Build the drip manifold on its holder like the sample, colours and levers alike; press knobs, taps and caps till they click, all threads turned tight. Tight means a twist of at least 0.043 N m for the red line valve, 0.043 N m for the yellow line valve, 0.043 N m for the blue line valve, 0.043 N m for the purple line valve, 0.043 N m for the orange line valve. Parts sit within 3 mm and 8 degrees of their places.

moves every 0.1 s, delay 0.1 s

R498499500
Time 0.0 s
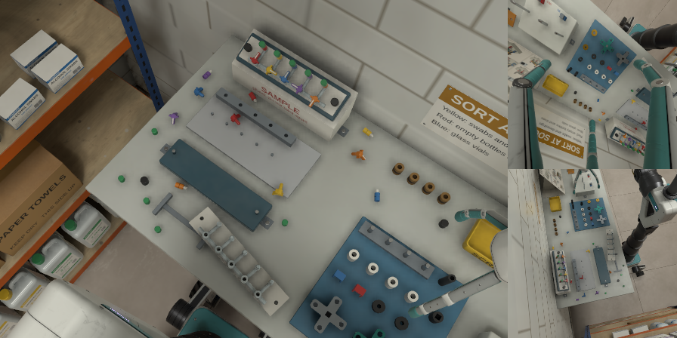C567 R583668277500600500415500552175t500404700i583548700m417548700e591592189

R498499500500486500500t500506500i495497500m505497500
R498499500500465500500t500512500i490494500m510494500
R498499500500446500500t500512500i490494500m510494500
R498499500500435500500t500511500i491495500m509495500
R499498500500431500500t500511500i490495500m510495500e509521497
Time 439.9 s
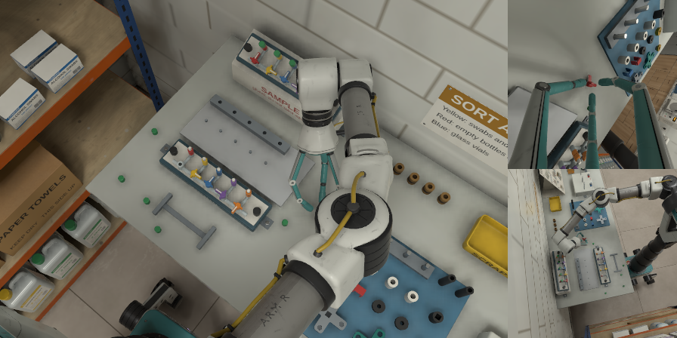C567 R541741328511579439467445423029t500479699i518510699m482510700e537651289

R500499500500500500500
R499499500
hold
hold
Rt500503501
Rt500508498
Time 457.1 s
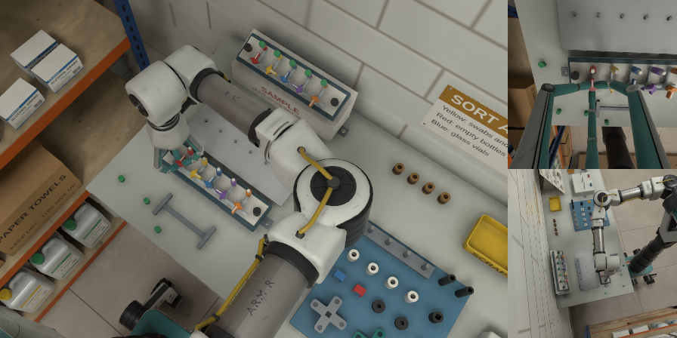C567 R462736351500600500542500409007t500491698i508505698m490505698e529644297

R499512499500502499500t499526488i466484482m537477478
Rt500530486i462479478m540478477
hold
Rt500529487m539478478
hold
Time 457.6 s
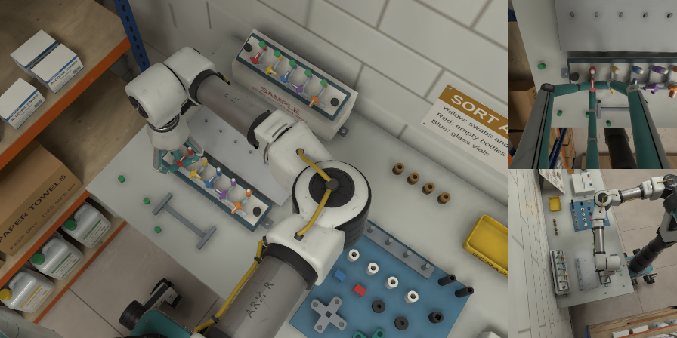C567 R462737351500600500540500408007t500492697i508504698m491505698e529644297

R499510499499500500500
hold
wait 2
R499506498
R499502498
R499499498
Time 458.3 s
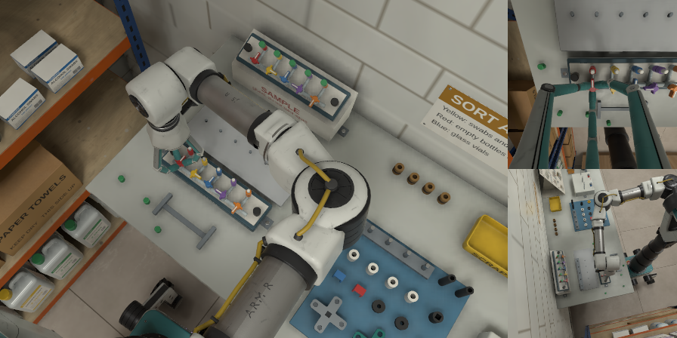C567 R462737351500600500540500408007t500491697i508504698m491505698e529644297

R499496499
R499496498
hold
R499496499t500522491i470484485m532482484
Rt500523490i470484484m532482483
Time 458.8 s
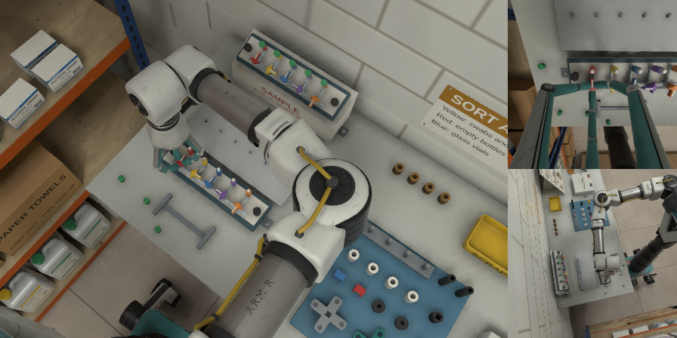C567 R462736351500600499540499408007t500491697i508504698m490505698e529644297

Rt500527488i466481481m536480480
Rt500530486i462479478m540478477
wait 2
Rt500515494i480489491m521488491
Rt500499500i500500501m500500501
Ri501500500m499500500
Rt500499500i501501500m499501500
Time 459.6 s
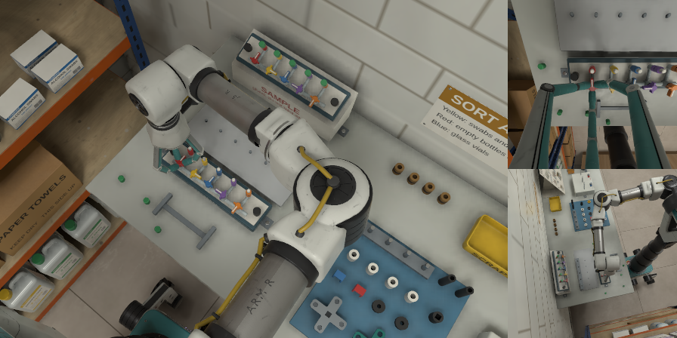C567 R462736351500600499540499408011t500488698i510504699m489506700e529644297

Rt500499499i501501499m499501499
R498499499t500498499i502502499m499501499
Rt500494501i506504500m496503500
Rt500493502i505504501
Ri504503501
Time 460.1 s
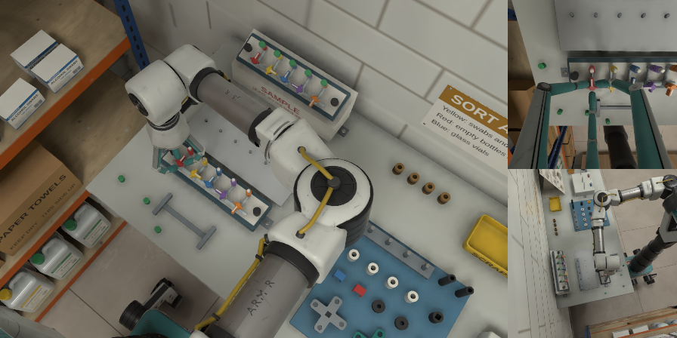C567 R462736351500600499540499408022t500482699i515508699m485509699e529643297

Rt500498501i502502501
Rm499501500
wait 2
R498484500t500502499i497499499m502498499
R500470499t500506498i492496497m507495498
R508457495500502500500t500501500i499499500m500499500
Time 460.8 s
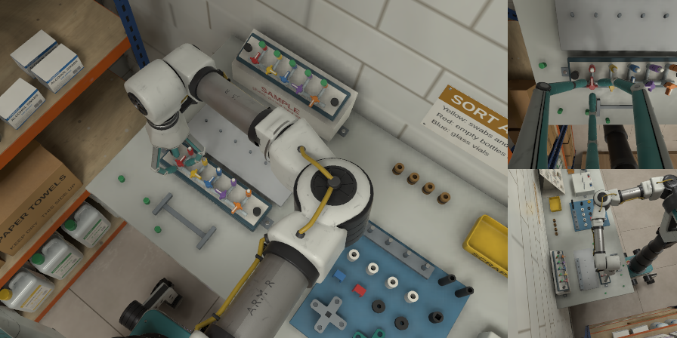C567 R462730351500600500540500408017t500484698i512507698m487507698e530642297

R520457488500505500500t500504499i496497499m504498499
R536471480500508500500t500498502i504502502m497502502
R549488472500511500500t500499501
R557501468499512500500e543496455
R561506466499513500500t500499500
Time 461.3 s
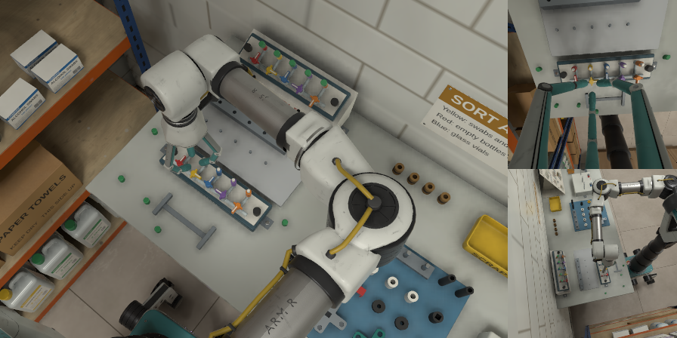C567 R477722343500600500529500404022t500483700i515509700m485509700e543635285

R561508466499513500500
R561509466499514500500
R559511467499513499500
R557515468499513499500
R553521470499512499500
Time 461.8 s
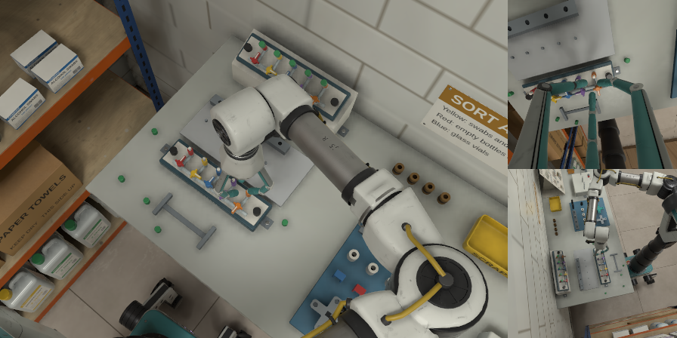C567 R503726330500600499511499401023t500482700i516509700m485509700e558637263

R549527473499511500500e518510455
R543533476499509500500
R536536480500508499500
R523528486500505499500
R511515493
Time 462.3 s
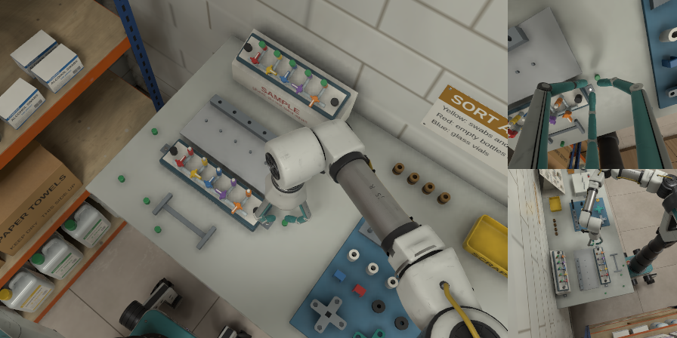C567 R521740320499600499497499400023t500482700i516509700m485509700e564642248

hold
hold
hold
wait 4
R499505499
R499512499500501500500
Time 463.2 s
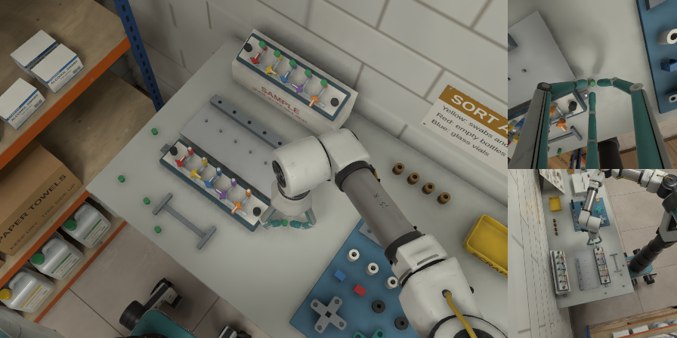C567 R522741320500600499497499400023t500482700i516509700m485509700e564642248

R499516499
R499515499
R499510499
hold
hold
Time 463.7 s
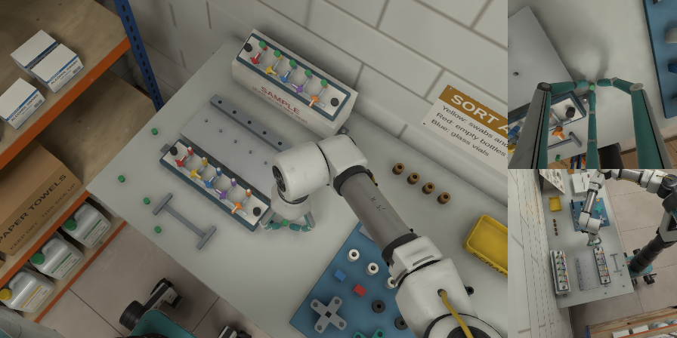C567 R522747320500600499496499400023t500482700i516509700m485509700e564645248

hold
hold
Rt500505500i495498500m505497500
hold
Rt500505500i495497500m505497500
Rt500503499i497498499m504498499
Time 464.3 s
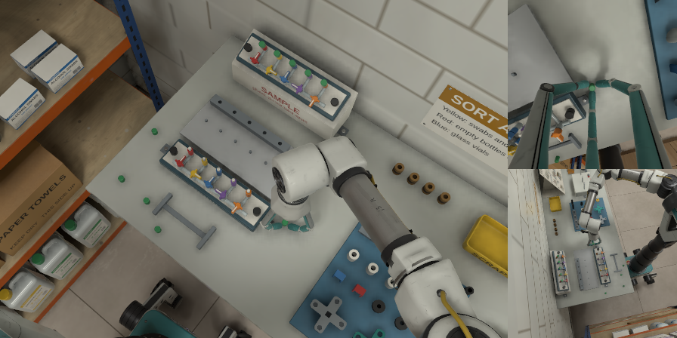C567 R522747320500600499496499400012t500487700i511506700m489506700e564645248

Rt500507498i492495497m509495497
Rt500511496i487492494m514492494
hold
Ri488493495m511494495
hold
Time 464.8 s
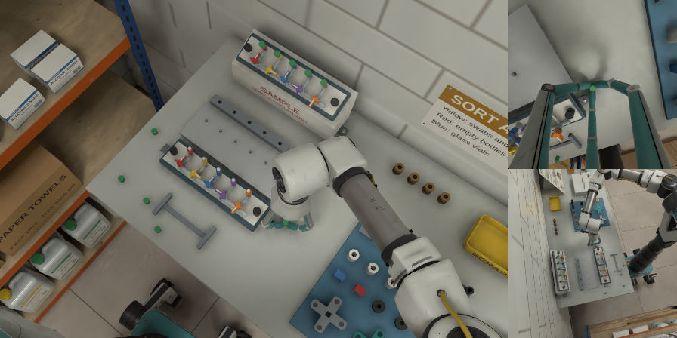C567 R522747320500600499496499400008t500490699i510506699m492505699e564645248

Rt500508497
Rm512494495
hold
R498496500t500509497i487492495
R496482502499501499500
R492465505498504499500
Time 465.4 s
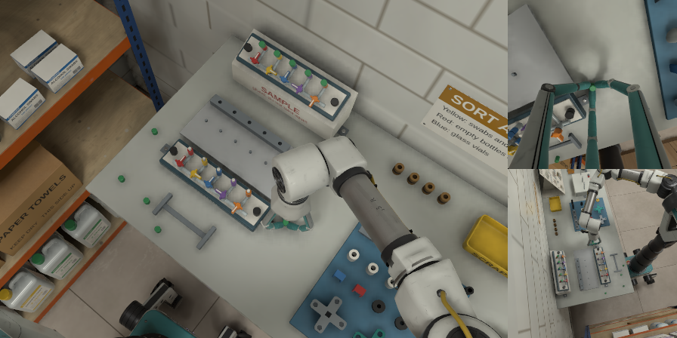C567 R522746320500600499496499400008t500490698i510506699m492505699e564644248

R481452513496511497500e495478521
R470447521494519495500e487474540
R456455532491528492500
R448467538490533490500
R451486535491531490500
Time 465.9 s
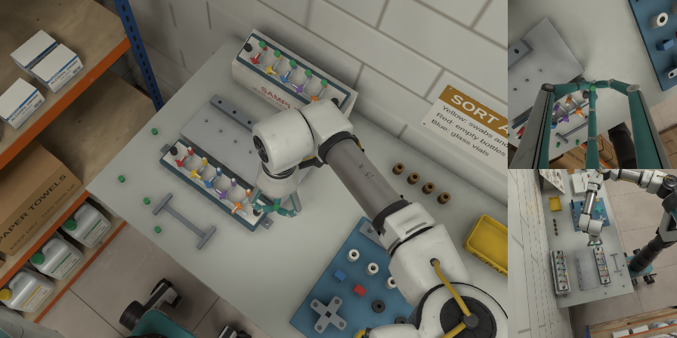C567 R510728329506599489468491406008t500490698i510506699m492505699e556636267

R461501526493524492500
R477506514496515495500
hold
R497501501
hold
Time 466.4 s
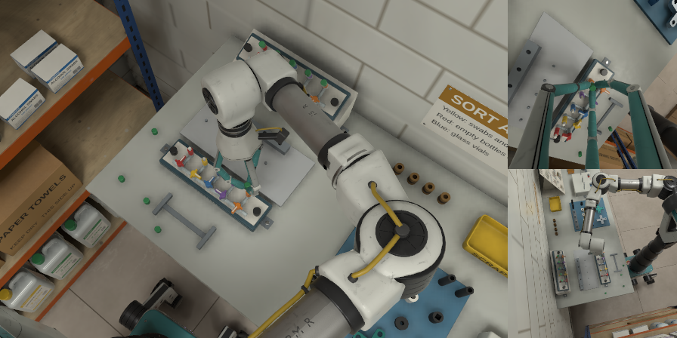C567 R500728335510598481447489416008t500490698i510506699m492505699e547637280

hold
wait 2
Ri486492494m513494495
hold
hold
R499503500500500502500
